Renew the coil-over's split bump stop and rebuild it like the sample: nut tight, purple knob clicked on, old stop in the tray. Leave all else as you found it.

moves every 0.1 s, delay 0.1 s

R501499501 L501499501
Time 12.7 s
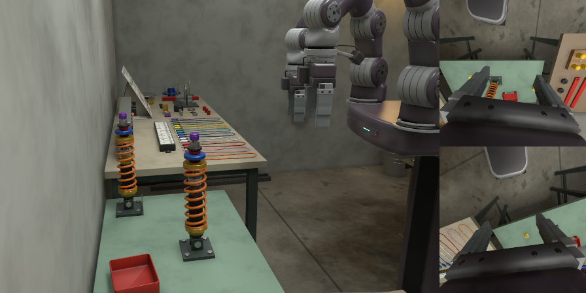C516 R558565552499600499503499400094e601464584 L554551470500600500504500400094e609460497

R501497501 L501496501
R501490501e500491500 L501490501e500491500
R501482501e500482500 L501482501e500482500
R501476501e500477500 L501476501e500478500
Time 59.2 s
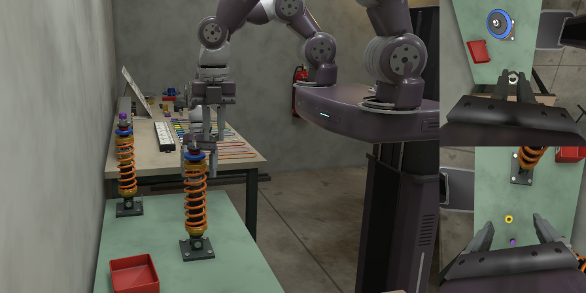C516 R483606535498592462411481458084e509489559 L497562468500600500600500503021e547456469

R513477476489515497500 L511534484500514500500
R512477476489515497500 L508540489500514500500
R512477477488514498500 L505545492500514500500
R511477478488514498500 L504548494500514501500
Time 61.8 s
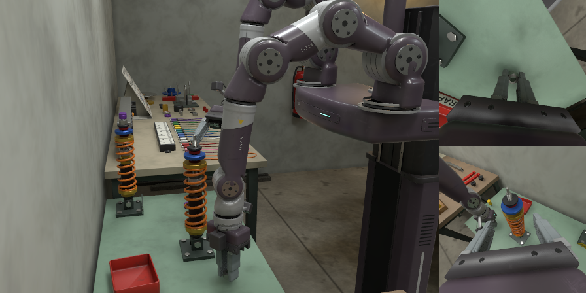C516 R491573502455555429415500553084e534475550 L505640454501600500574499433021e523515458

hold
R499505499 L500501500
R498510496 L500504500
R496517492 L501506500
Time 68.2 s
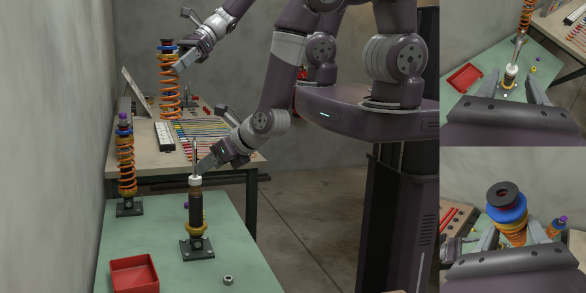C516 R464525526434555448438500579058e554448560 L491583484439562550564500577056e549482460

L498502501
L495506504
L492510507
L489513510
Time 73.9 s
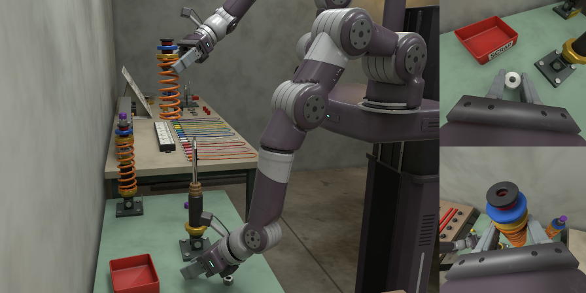C516 R464525525434555449439500579058e555448560 L483639456432562539550499587032e540535442

L501507500
L501503500
hold
L501500501500500500524
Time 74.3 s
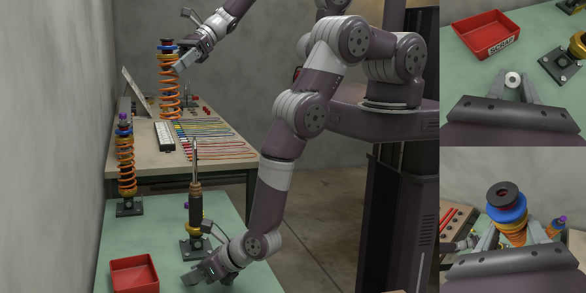C516 R464525525434555449439500579058e554448560 L483642456432562539549500587032e540539442

hold
hold
hold
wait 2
L505495498
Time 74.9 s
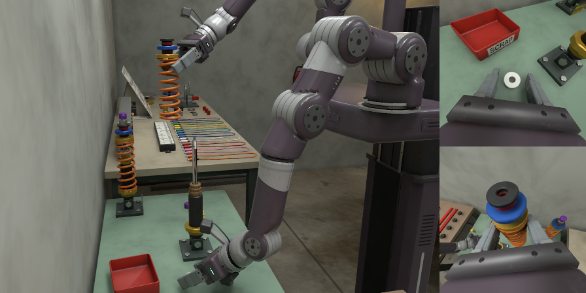C516 R464525525434555449439500579058e554448560 L483642456432562539549500587056e540540443

L510490495
L514483495
L517478497
L514472504500501500500
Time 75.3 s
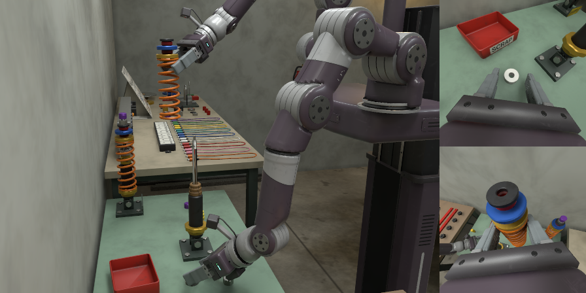C516 R464525525434555449439500579058e554448560 L487637454432562539549500587056e541535441

L510468513500502500500
L506465521500503500500
L504462527500505501500
L502461529500505501500
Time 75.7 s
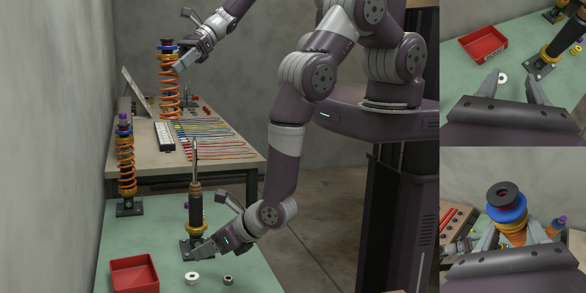C516 R464525525434555449439500579058e554448560 L491624460433562540552500586056e542521442

L502460530501505500500
L502460531501506500500
L502461530501506501500
L501464529501505501500
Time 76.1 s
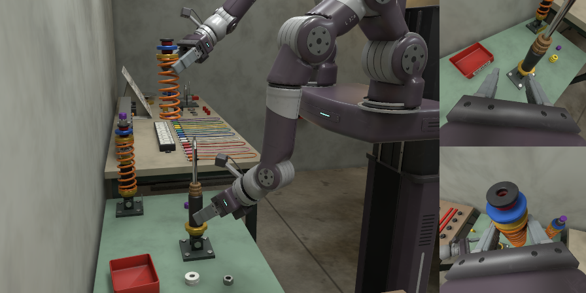C516 R464525525434555449439500579058e554448560 L491607472436562545558501582056e542505450

L500468528501505500500
L497476525501504500500
L494484522501503500500
L491494518
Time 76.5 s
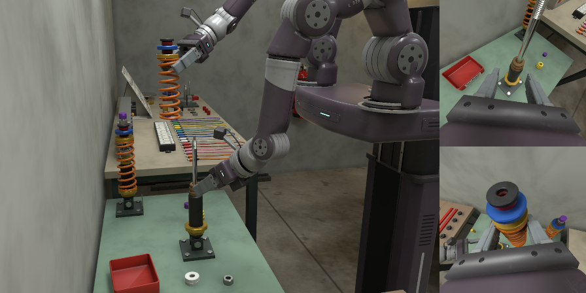C516 R464525526434555449439500579058e554448560 L490596483438562548562500578056e544493458

L489502515
L488506512500501501500
L489508510
L491508508
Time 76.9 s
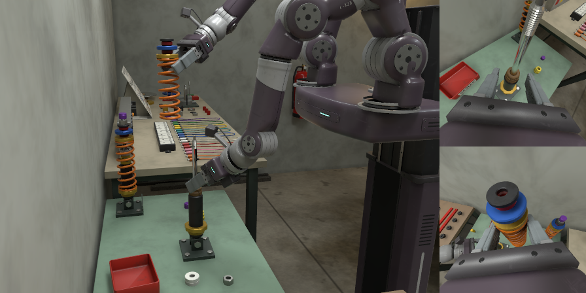C516 R464525526434555449439500579058e554448560 L485597489439562550563500577056e542494463

L493507507
L496504505
L498502503
hold
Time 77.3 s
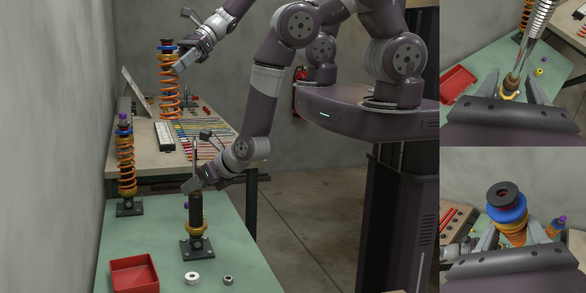C516 R464525526434555449439500579058e554448560 L482600492439562550564501577056e539498465

hold
L501499499500500500460
L501499499500500500460
L501499500500500500461
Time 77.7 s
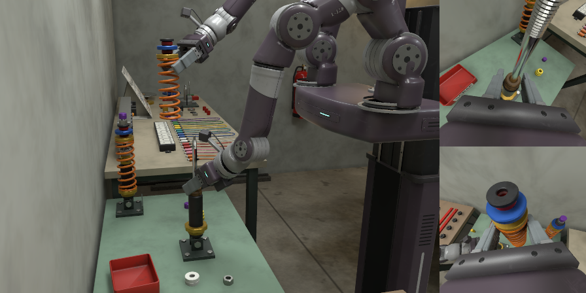C516 R464525526434555449439500579058e554448560 L482600492439562550564500577032e539498465

hold
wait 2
L501490500
L501479500
L501467500
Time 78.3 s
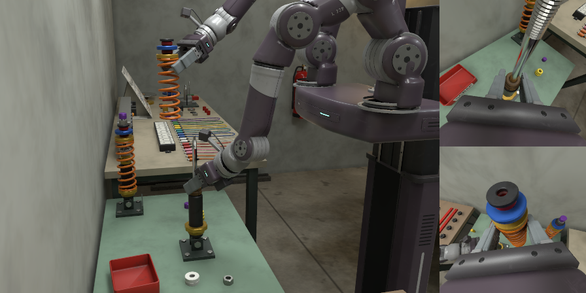C516 R464525526434555449439500579058e554448560 L482599492439562550563500577032e539497465

L502459500
L502456500
L501455501
L501455501
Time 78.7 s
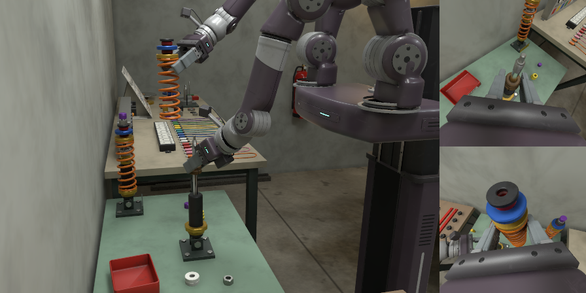C516 R464525526434555449439500579058e554448560 L482583492439562549563501578032e545483466

L501455501
L502456500
L501456500
L496462495
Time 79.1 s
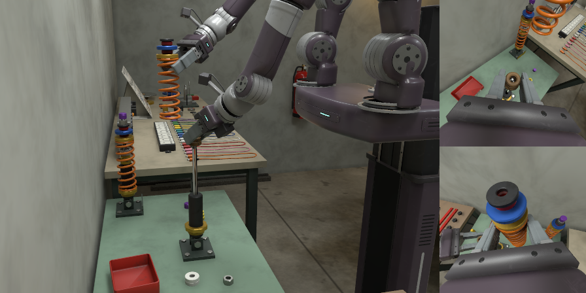C516 R464525525434555449439500579058e554448560 L482565492439562549563501578032e553469466

L490470489500500500500
L480481479500496499500
L472492470500492497500
L468502466499488496500
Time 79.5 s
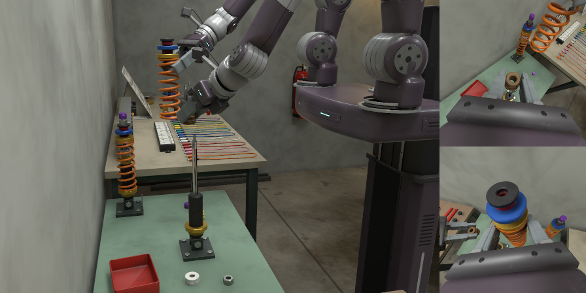C516 R464525526434555449439500579058e554448560 L477552487438562548562500579032e555461465

L468509465499484496500
L471516467499482496500
L475523471499481496500
L480531475498481495500
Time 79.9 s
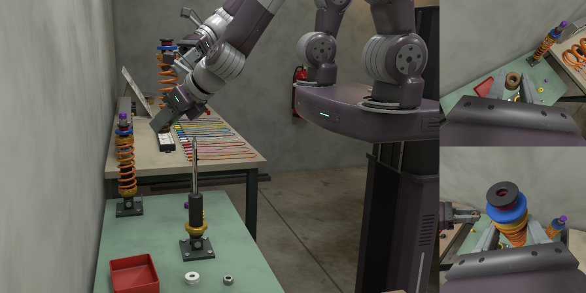C516 R464525525434555449439500579058e554448560 L463556473434567535544497590032e547465461

L484537479498481495500
L487543483499482495500
L490548485499482495500
L492551486498481495500
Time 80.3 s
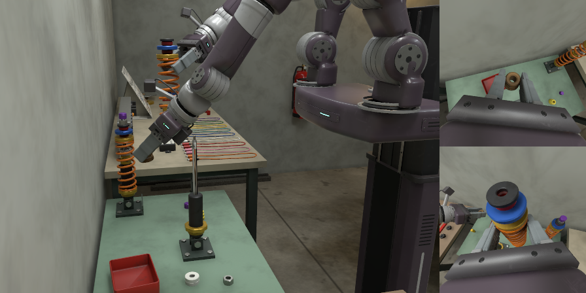C516 R464525526434555449439500579058e555448560 L455572464433573516519495598032e539476462

L493552487498481495500
L494552488499482495500
L494552489499482495500
Re500499500 L495552489499482495500e500566508
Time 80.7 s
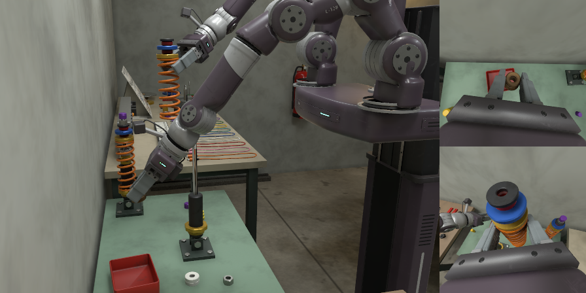C516 R464525526434555449439500579058e555448560 L451594458438578497492497600032e535498465

L495551489499483496500
R501497500499499501500 L494549489499486497500
L495545490499489497500
R502498500e499499500 L497534494e482525500
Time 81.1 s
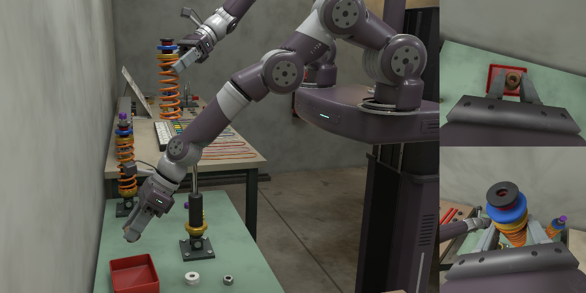C516 R464525526434554448438500579058e554448560 L448617453446582482468499595032e533524467

L499521497
L500509499
L501502500
hold
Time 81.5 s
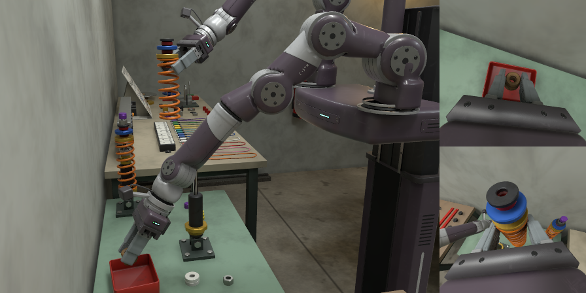C516 R464525525434554448438500579058e554448560 L446628451448583479463500593032e528532467

hold
hold
L502502501
L503506501
L503510502
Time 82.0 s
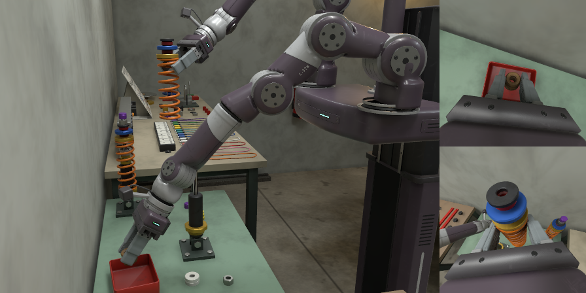C516 R464525526434554448438500579058e554448560 L446628451448583479463500593032e528533467

L503513502e499511501
L503514501
L503514500
L502513500
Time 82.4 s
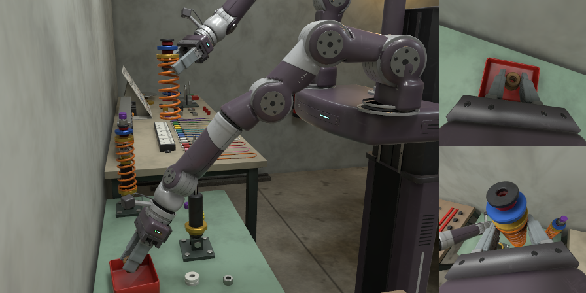C516 R464525526434554448438500579058e554448560 L447634452448583479463501593032e528537467

L501511500
L501507500
L501504500
L501503500
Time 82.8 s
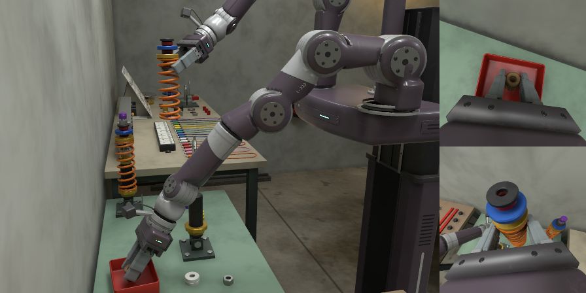C516 R464525526434554448438500579058e554448560 L447639452448583479463501593032e528543467

L501501500e496500500
hold
L501498500500499500511
hold
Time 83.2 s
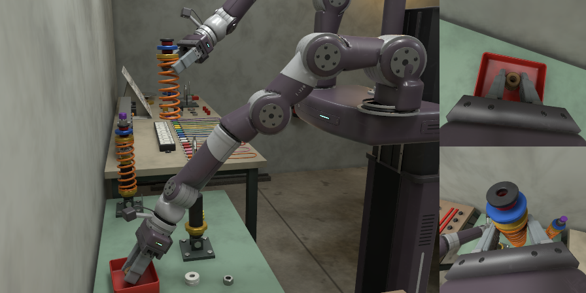C516 R464525526434554448438500579058e554448560 L447640452448583479464501593032e527543467

L502499500500500500500
hold
hold
hold
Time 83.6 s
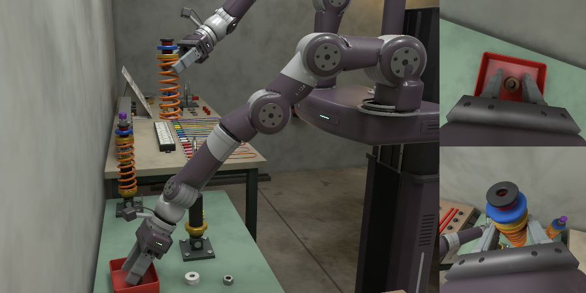C516 R464525526434554448438500579058e554448560 L447640452448583479463501593043e527543467

L505493502
L510485504
L515477505
L519471505500501500500
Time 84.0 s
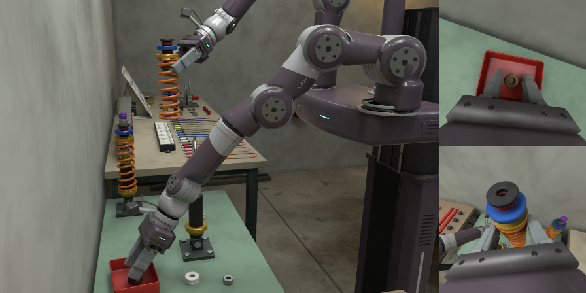C516 R464525525434554448438500579058e554448560 L450636453448583479463501593043e529540468

L520469503500504501500
L520468500501507502500
L520469498501512503500
L520471497501516503500
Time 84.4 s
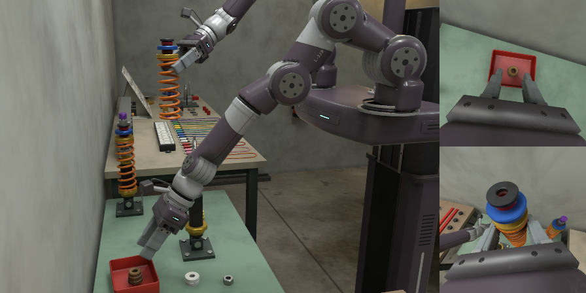C516 R464525526434554448438500579058e554448560 L458623454444581484470499596043e537528467

L518477498501514503500
Re500501500 L516483501501512503500e515483493
Re501502500 L514486503501511503500e505480493
L515485505500511503500
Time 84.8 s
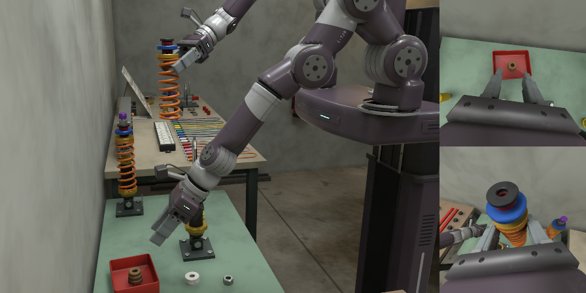C516 R464525525434554448438500579058e554448560 L465614454439579497490497599043e547518463

L521484510500514504500
L528485517501517505500
L532487522502518505500
L534491528502518505500
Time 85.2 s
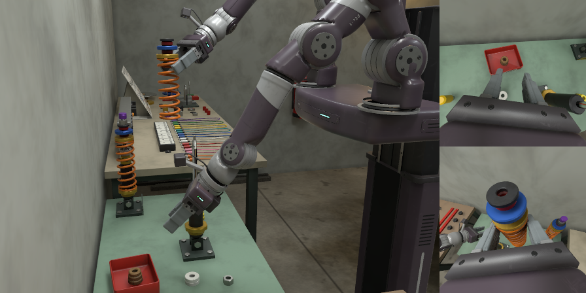C516 R464525525434554448438500579058e555448560 L474608459435575511512496599043e549508461

L535494532501518505500
L535495533501518504500
L535495534502519504500
L534497534502519505500
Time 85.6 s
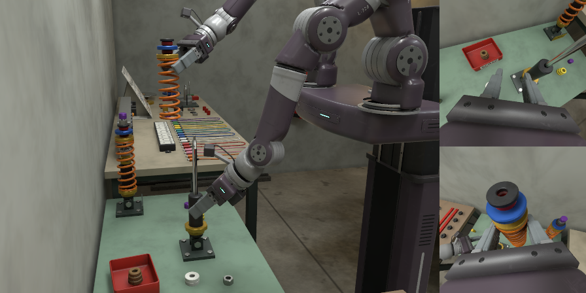C516 R464525525434554448438500579058e554448560 L488605472435570529537497593043e551500461

L530499534502518505500
L524502535502519504500
L518506536502519504500
L511510536502517504513
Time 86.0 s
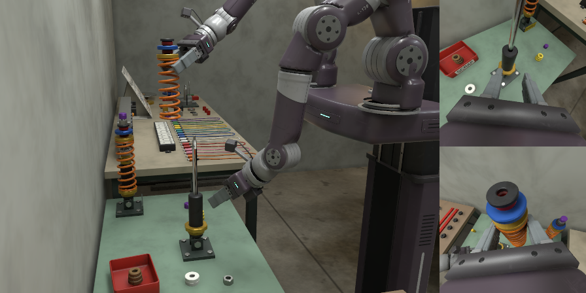C516 R464525525434554448438500579058e554448560 L500606486440565547561499579043e551500462

Re501501500 L504514536502513504500e468516511
L497518536501509502500e468519517
Re499499500 L491522536
L489523536
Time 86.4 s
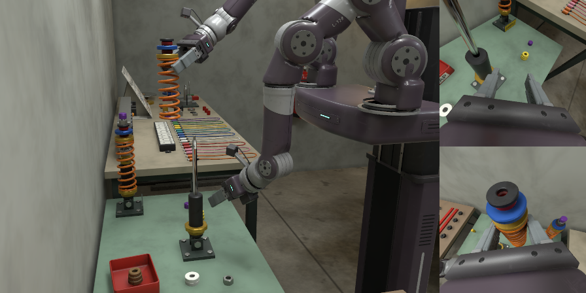C516 R464525525434554448438500579058e555449560 L500613501446562557573500568056e542507467

L489523535
Re500499500 L489523535e502529526
L488522535
L488522534
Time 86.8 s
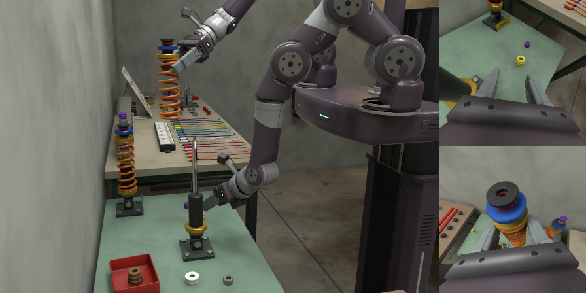C516 R464525526434554448438500579058e554448560 L494623516447562557573500568056e540518479

L488522533
L491519528
L495512519
L498506511
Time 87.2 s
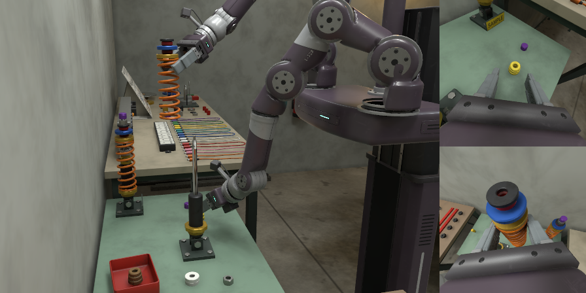C516 R464525526434554448438500579058e554448560 L489632529447562557573500568056e540528488

hold
hold
hold
L501500500
L500500500
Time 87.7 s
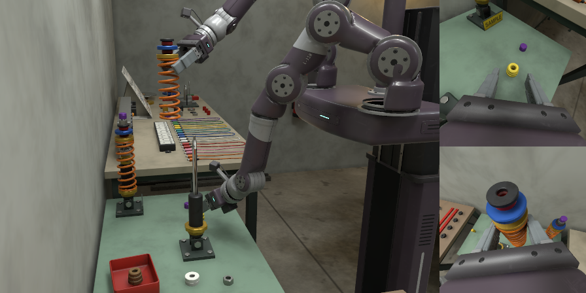C516 R464525526434554448438500579058e554448560 L489633531447562557573500568056e540531490

L498503503
L496507506
L493511509
L490514512
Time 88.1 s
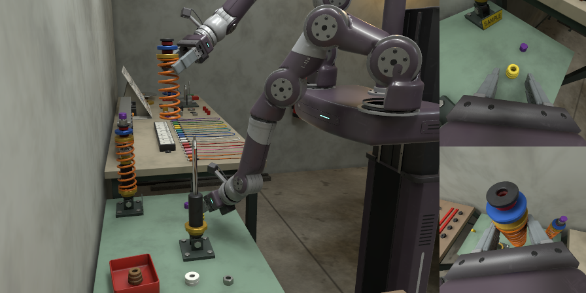C516 R464525526434554448438500579058e554448560 L487635533447562557573500568056e540533491

L489513512
L491511510
L494507507
L497504504
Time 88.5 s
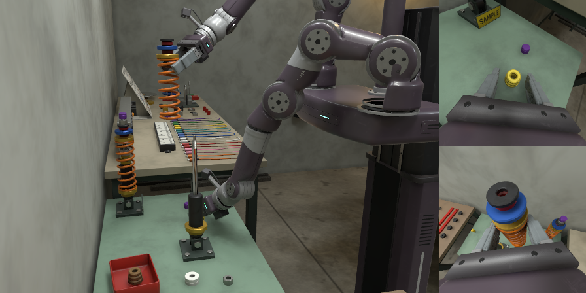C516 R464525526434554448438500579058e554448560 L483641538447562557573500568056e539541493

L499501502
hold
hold
L501499499500500501460
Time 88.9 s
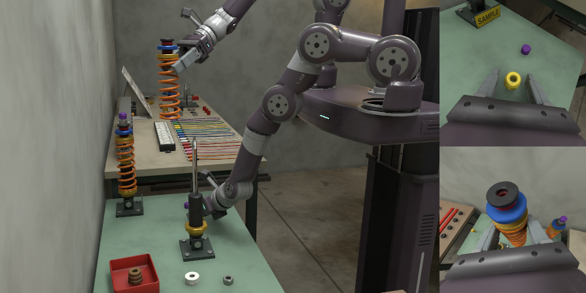C516 R464525526434554448438500579058e554448560 L482642539447562557573500568056e539543494

L501499499500500501460
L501499499500500500460
L501499499501500500490
L501499500501500500490
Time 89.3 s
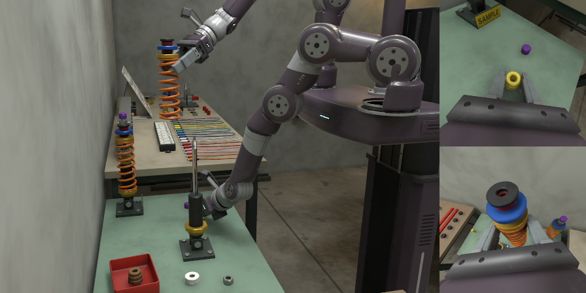C516 R464525526434554448438500579058e554448560 L481642539446562557573501568033e540543494

L501499500500500500490
hold
hold
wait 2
L502492499
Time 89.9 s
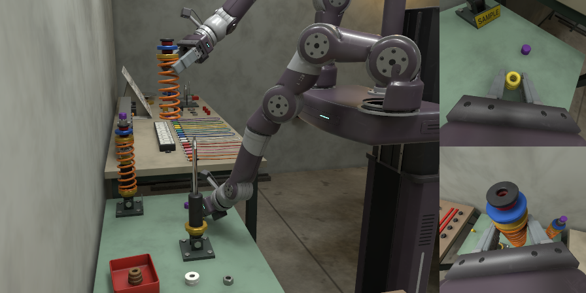C516 R464525526434554448438500579058e554448560 L482642539446562558573500568033e540543494

L502484499
L502474497
L504467493
L507462486500499500500
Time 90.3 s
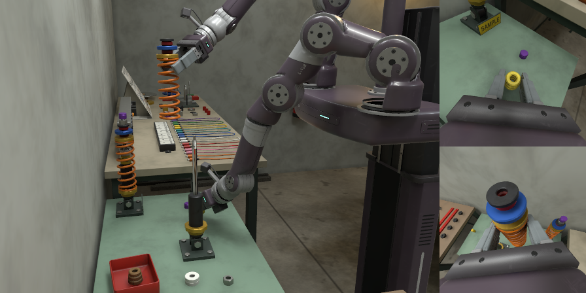C516 R464525526434554448438500579058e554448560 L482634538446562557573500568033e539537494

L509461480500498500500
L512460474500498500500
L514460470501498500500
L515459469501498500500
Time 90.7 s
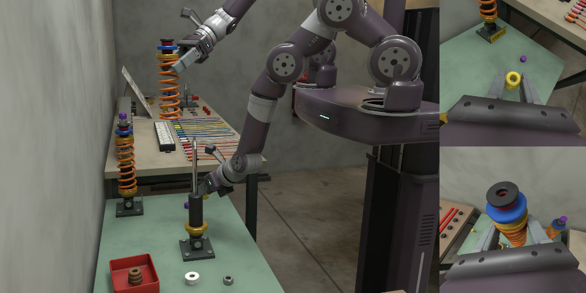C516 R464525526434554448438500579058e554448560 L486618528445562556571501570033e541519490

L515459469500498500500
L514460469
Re501501500 L514460469500499500500e508459480
L514459469500498500500
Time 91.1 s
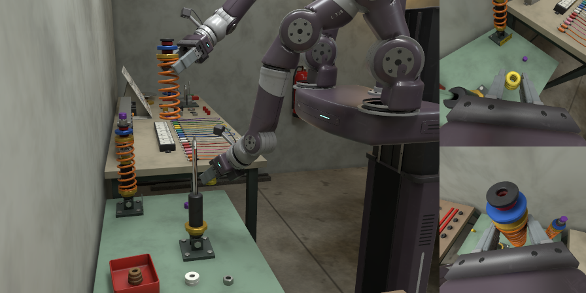C516 R464525526434554448438500579058e554448560 L492601515443562554569500572033e545501481

L513460470500498500500
L511461471500498500500
L507461472500498500500
L503462473500498500500
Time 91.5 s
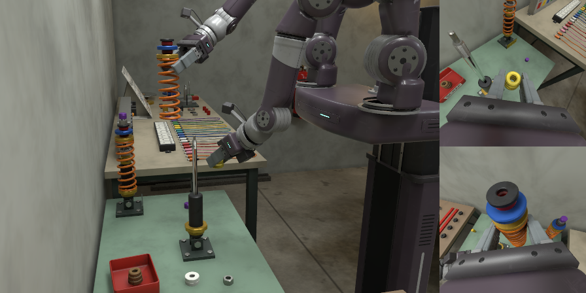C516 R464525526434554448438500579058e554448560 L497584502441562552567501575033e552484472

L500463475500498500500
L496464477
L493465478500498500500
L492466479
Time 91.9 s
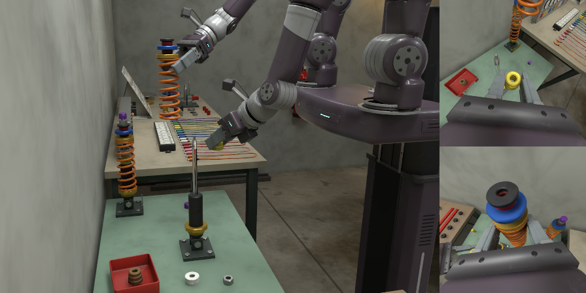C516 R464525525434554448438500579058e554448560 L495569492440562550565500576033e559471466

L493468481
L495476486
L497485491
L499492495
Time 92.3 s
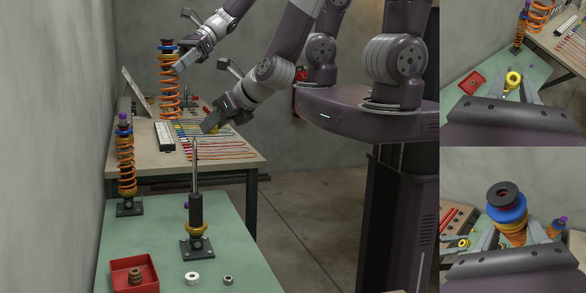C516 R464525525434554448438500579058e554448560 L492557485439562550564501577033e563462463

hold
hold
hold
L496499504
L490499508
